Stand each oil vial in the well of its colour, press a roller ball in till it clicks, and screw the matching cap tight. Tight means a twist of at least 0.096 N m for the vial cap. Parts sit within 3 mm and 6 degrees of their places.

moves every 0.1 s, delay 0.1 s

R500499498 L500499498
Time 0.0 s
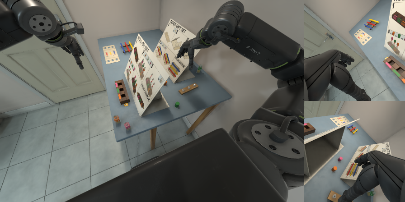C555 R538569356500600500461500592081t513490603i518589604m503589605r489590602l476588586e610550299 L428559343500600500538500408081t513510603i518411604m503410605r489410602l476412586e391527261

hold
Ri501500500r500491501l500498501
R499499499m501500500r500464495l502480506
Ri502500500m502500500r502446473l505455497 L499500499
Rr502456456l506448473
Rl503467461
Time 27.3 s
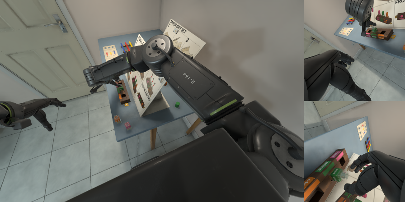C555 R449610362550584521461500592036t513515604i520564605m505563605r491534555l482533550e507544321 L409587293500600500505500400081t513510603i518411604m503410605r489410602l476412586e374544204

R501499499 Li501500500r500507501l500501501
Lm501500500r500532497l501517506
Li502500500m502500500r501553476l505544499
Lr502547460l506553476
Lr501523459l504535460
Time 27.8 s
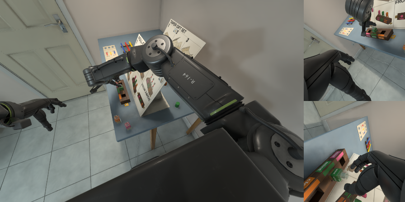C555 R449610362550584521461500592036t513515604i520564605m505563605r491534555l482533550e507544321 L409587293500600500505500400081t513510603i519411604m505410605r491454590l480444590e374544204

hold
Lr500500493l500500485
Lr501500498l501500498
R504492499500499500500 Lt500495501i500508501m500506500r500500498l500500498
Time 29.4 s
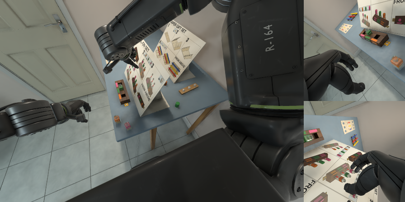C555 R481570355548583528453498588036t513515604i520564605m505563605r491534555l482533550e536500314 L432599301500600500521500402040t513487604i520435605m505433605r492466555l483467550e375540231

R562462496499495500500e573487482 L556523516501492500500e545476584
R566469500499494500500e580500486 L548523514500493501500e548476572
R569476502499493500500 L535524510500494501500e543483555
R570487503499492500500e586527489 L521520505e530491535
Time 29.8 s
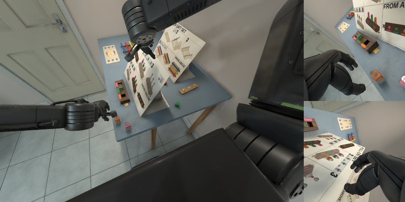C555 R501558354546583531448498585036t513515604i520564605m505563605r491534555l482533550e559493307 L449607306500600500530500404042t513488604i520433605m505433605r492466556l482467550e387534258

R570498504499492499500e588548494 L510512502
R567511504499492499500e584565496
R565522505499493499500e576578495
R562532505499494500500e566586490 L500500499500499500500
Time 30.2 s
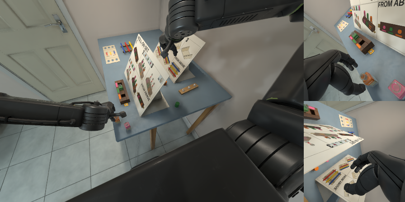C555 R523558356543584534440498580036t513515604i520564605m505563605r491534555l482533550e587506304 L452611307500600500532500405042t513488604i520433605m505433605r492466556l482467550e395532267

R559539504499496500500e556586483
R556544503499497499500e546584476
R553546502499497499500
R552546501499497499500
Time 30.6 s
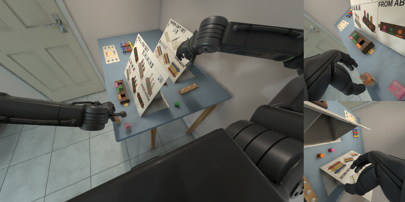C555 R542571358540584536435499576036t513515604i520564605m505563605r491534555l482533550e608534299 L452611307500600500533500406042t513488604i520433605m505433605r492466556l482467550e395532267

R553542500e526555454 Le500499500
R550534499500498499500
R546523499500498499500
R534511499
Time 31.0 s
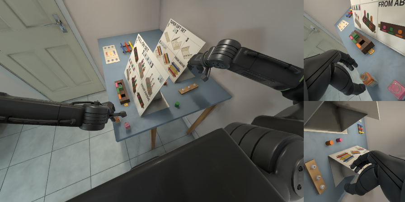C555 R558584359540584536433500574036t513515604i520564605m505563605r491534555l482533550e617554286 L452611307500600500533500406042t513488604i520433605m505433605r492466556l482467550e395532267

R519504498
hold
hold
hold
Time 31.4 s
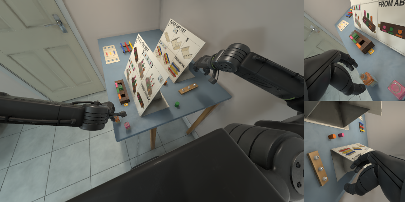C555 R565586359539584537432500573036t513515604i520564605m505563605r491534555l482533550e619559278 L452611307500600500533500406042t513488604i520433605m505433605r492466556l482467550e395532267

hold
R500499499
hold
L500504499500499500500t500499500i500501500m500501500e502500503
L501511500500496499500t500490499i500505499m500504499r500500499l500500499e509500509
L501518500500495499500t500497500i500502500m500502500r499500500l500501500e513502513
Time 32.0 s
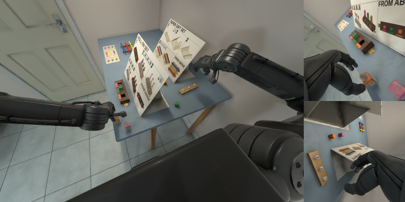C555 R565586359540584536432500573036t513515604i520564605m505563605r491534555l482533550e620559278 L452611307500600500533500406041t513488604i520434605m505434605r492466555l482467550e395532267

L501520500t500494500i500503500m500503500r499500500l500500499
L500520500500497500500t501484497i499508499m500508499r500500498l500500498
L500520499t500498500i500502500m500501500r501500500l501500500
L499516499t500506501i500498501m500499501l500500501
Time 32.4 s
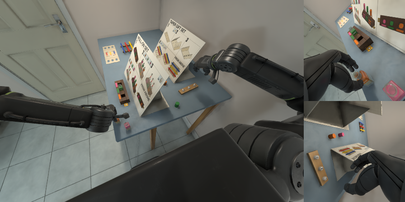C555 R565587359540584536432500573036t513515604i520564605m505563605r491534555l482533550e619559277 L452618308500600500538500407022t513475603i519441605m505440604r491466554l482467549e398534271

Lt499511501m500496501
L499504499i500498500
L500501498t500502500
hold
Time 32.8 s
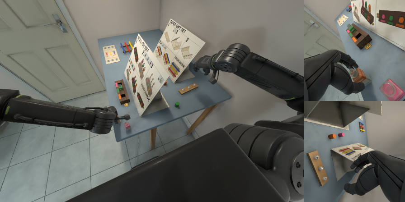C555 R565587359540584536432500573036t513515604i520564605m505563605r491534555l482533550e620559277 L452621308500600500538500408036t512485604i520437606m505437605r492466555l482467550e399537272

hold
Lt500497500i500503500m500503500
L500500499500501500500t500495500i500505500m500505500
Lt500495500
Lt500495500i500505500m500505500
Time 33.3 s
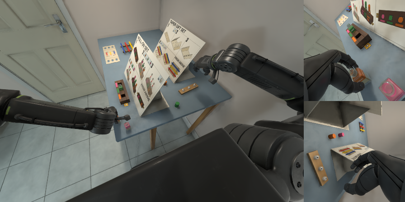C555 R565587359540584536432500573036t513515604i520564605m505563605r491534555l482533550e620559277 L453621308500600500538500408031t513483604i520439605m505439605r492466555l482467550e399537272

Lt500496500i500505500m500505500
Lt500496500i500505500m500505500
Lt500501500i500501500m500505500
L499499499t500496499i500502499m500501499
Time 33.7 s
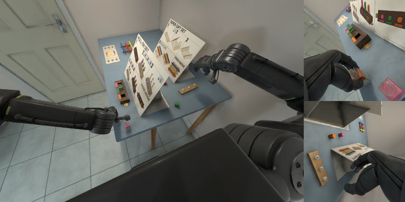C555 R565587359540584536432500573036t513515604i520564605m505563605r491534555l482533550e620559277 L453622308500600500537500407022t513479605i520444606m505444605r492466555l482467550e399537272

L499497499t501490498i500504499m500502499r500500498l501500498
L499495499t501484496i499506498m500504498
L500492499501499500500t501486496m500505498r500500497
L500490499t501486496i499508498m500507497l501500498
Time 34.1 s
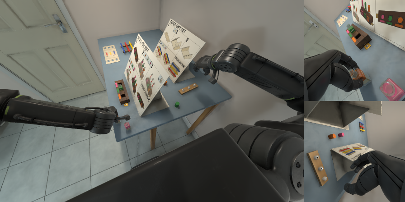C555 R565587359540584536432500573036t513515604i520564605m505563605r491534555l482533550e620559277 L453621308500600500537500407020t513477604i520445605m505444605r492466554l482467549e399537272

L500486499r500500498e501488498
L499484499500500500500r500500498l500500498
L499487499r500500498l500500498
hold
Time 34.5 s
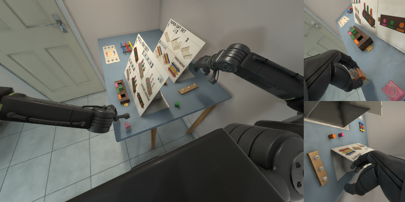C555 R565587359540584536432500573036t513515604i520564605m505563605r491534555l482533550e620559277 L453617308500600500538500408020t513477604i520445605m506445605r492467551l483467547e399534271

Lr499500498l500500498
hold
hold
L500492509
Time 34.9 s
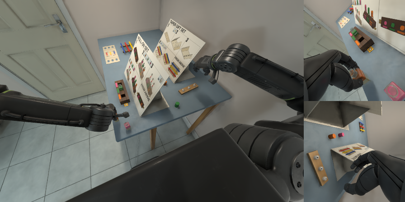C555 R565587359540584536432500573036t513515604i520564605m505563605r491534555l482533550e620559277 L453616308500600500538500407020t513477604i520445605m506445605r492467549l482467544e398532271

L500486521r500499499l500499499
L501484539
L501486552e513494509
L502488561e519496514
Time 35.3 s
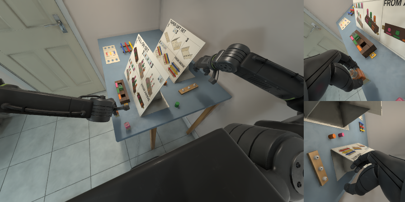C555 R565587359540584537432500573036t513515604i520564605m505563605r491534555l482533550e620559278 L453612316500600500538500407020t513477604i520445605m506445605r492466548l482466544e399531271

L502488565e521498516
L502489564m499507498r500499499l500499499e522502517
L501491561e523506518
L501499549
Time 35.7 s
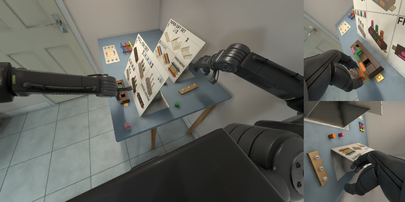C555 R565587359540584536432500573036t513515604i520564605m505563605r491534555l482533550e619559277 L454609337500600499538499407020t513477604i520445605m505445605r492465547l482466543e406529275

L500507536e513518513
L500509519t502487497r500499500e507518509
L499507508
hold
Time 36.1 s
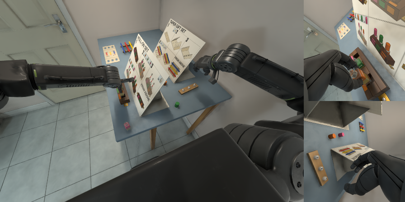C555 R565587359540584536432500573036t513515604i520564605m505563605r491534555l482533550e619559277 L454610348500600499538499407020t513477604i520445605m505445605r492465547l482465543e411534280

hold
hold
hold
L500503499500501500500
L500506500
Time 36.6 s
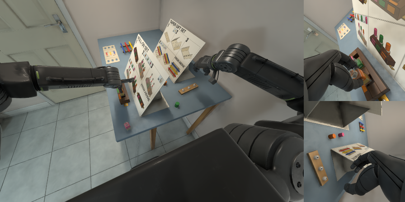C555 R565587359540584536432500573036t513515604i520564605m505563605r491534555l482533550e619559277 L454611349500600500538500407020t513477605i520445605m505445605r492464547l482465543e411535280

L500509500
L500509500e500512502
L500507499
hold
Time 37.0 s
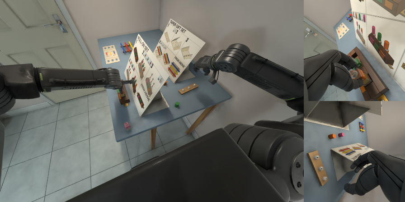C555 R565587359540584536432500573036t513515604i520564605m505563605r491534555l482533550e619559277 L454614349500600500537500407020t513477605i520445605m505445605r492464547l482465543e411537281

hold
hold
L499499499
hold
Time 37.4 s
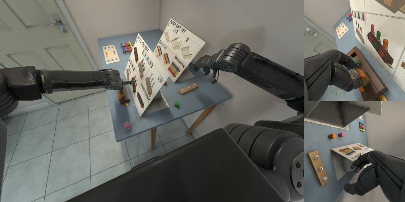C555 R565586359540584536432500573036t513515604i520564605m505563605r491534555l482533550e619559277 L454614349500600500537500407020t513477605i520445605m505445605r492464547l482465543e411539281

L499501499
L499506499
L500511499t501486496m500506498
L500514499e500515502
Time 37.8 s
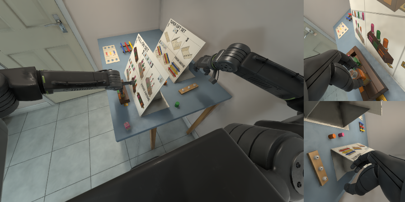C555 R565586359540584536432500573036t513515604i520564605m505563605r491534555l482533550e619559277 L454615349500600500537500407020t513477605i520445605m505445605r492464547l482465543e410539281

L500512498
L499508498
hold
hold
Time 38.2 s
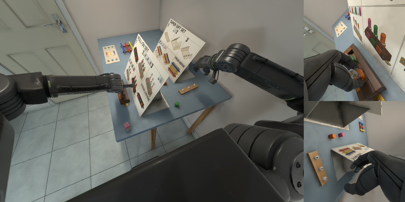C555 R565587359540584536432500573036t513515604i520564605m505563605r491534555l482533550e620559277 L454620349500600500537500407020t513477605i520445605m505445605r492464547l482465543e410543281

hold
L500499499500501500500t500493498i499504499m500503499
Lt501500500i500501500m500501500
Lt500501500i500499500m500499500
Lt500501500i500498500m500498500
Lt500501500i500497500m500497500
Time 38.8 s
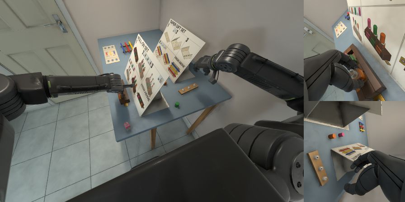C555 R565587359540584536432500573036t513515604i520564605m505563605r491534555l482533550e619559277 L454620349500600500536500407022t513479605i520445606m505445606r492464547l482465543e410543281

L499498499t500502500i500497500m500497500
L499490499t500506500i500493500m500493500r500500502l500501503
L499480499r500501503
L500473498r500502506l501501505
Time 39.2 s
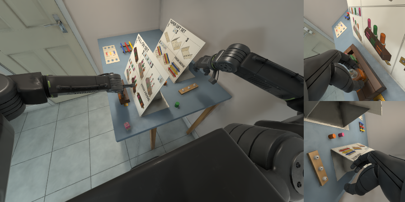C555 R565587359540584536432500573036t513515604i520564605m505563605r491534555l482533550e619559277 L454619349500600500536500407029t513481605i520440606m506440606r492464547l482465543e410543281

L500473498l500501502
L499481498r500500503
L499489499r500500502l500500501
Lr500500502l500500502
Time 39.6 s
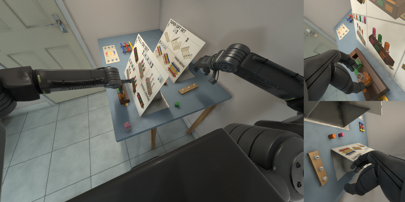C555 R565587359540584536432500573036t513515604i520564605m505563605r491534555l482533550e619559277 L454611349500600500536500407037t513485605i520436606m506436606r492466553l482467547e409539280

hold
Ll501500502
hold
L501496493501499500500t500503500i500497500m500497500
L503490484501498500500
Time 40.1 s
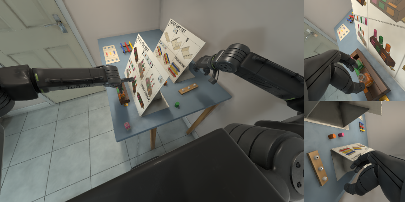C555 R565587359540584536432500573036t513515604i520564605m505563605r491534555l482533550e619559277 L454610349500600500536500407037t513485605i520436606m506436606r492466555l482467549e409538280

L507488469501496499500e493488493
L512494454500495499500e494486493
L516500442500494500500e502478496
L518505436499493501500e513471500
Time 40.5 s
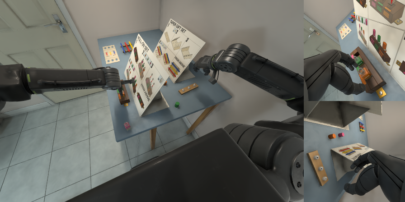C555 R565587359540584536432500573036t513515604i520564605m505563605r491534555l482533550e620559277 L456607342501600501539501408042t513488605i520433606m506433606r492466555l482467550e407535278

L518504434499492501500e520471503
L518501433499492501500e525465503
L518498433499494501500e531463503
L517496434499496500500e537459501
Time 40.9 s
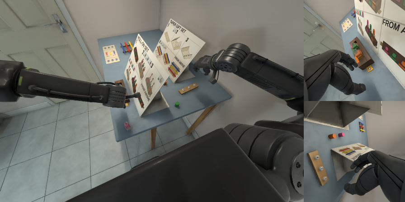C555 R565586359540584536432500573036t513515604i520564605m505563605r491534555l482533550e619559277 L462608321500600501547501412043t513488605i520433606m506433606r492466555l482467550e411526278

L514501442499497500500e536469503
L510508455499497500500e529486506
L506512470
L502509484
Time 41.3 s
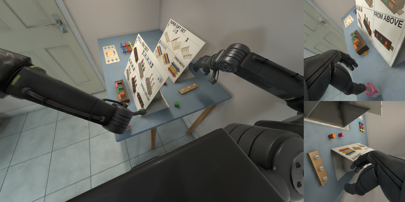C555 R565586359540584536432500573036t513515604i520564605m505563605r491534555l482533550e619559278 L467609303500600502550501414043t513488605i520433606m506433606r492466555l482467550e422516279

hold
hold
hold
hold
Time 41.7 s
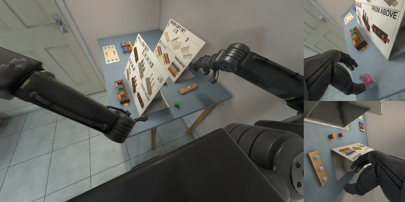C555 R565586359540584536432500573036t513515604i520564605m505563605r491534555l482533550e619559278 L468611299500600501551501414043t513488605i520433606m506433606r492466555l482467550e424517280

L500508499t500496500i500503500m500503500
L500516499499500500500t500495499i500502499m500503499
L500521499t500491499i500505500m500505499r500500499l500500499
L500521499t500498500i500501500m500501500r500500501l500501500
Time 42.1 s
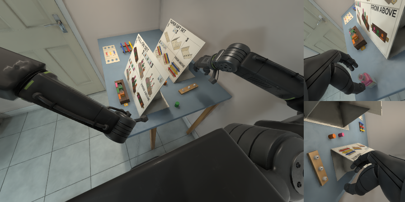C555 R565586359540584536432500573036t513515604i520564605m505563605r491534555l482533550e619559278 L468613299500600500551500414038t513485605i520435605m506435605r492466555l482467550e425518282

L499519498t500495500i500503500m500503500r500500499l500500499
L499518498t500503500i500499500m500499500r500500501l500500501e506514507
L499513498i500499500
Li500499500m500499500
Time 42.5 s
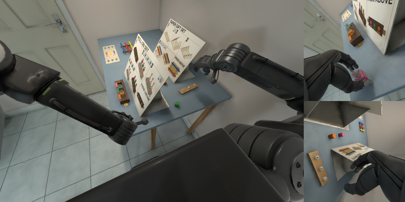C555 R565586359540584536432500573036t513515604i520564605m505563605r491534555l482533550e619559278 L468620298500600499551500414031t513481604i520438605m506438605r492466555l482467549e426524284

L500502499
hold
hold
Lt500496500i500505500m500505500
L499499499
